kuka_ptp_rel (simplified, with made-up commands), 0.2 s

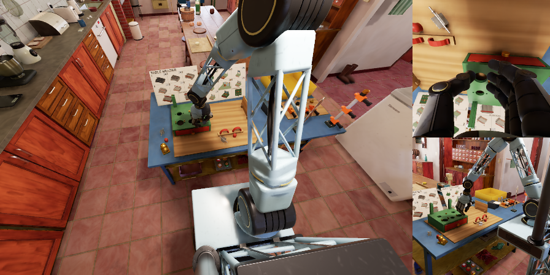R joints -2 26 18 122 -37 26 -43, 637 136 161, 23 -7 -97, -4 100 -8, 24, tips 0 -24 176, 30 22 178, 0 23 178, -30 24 179. Torso joints 560. Base. Camera 11 193 860, 57 -8 -82, -14 -99 0

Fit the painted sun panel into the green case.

PTP_REL {A1 2.70, A2 0.63, A3 -4.06, A4 -2.66, A5 11.25, A6 0.29, A7 -16.74}
GRIP(24.1)
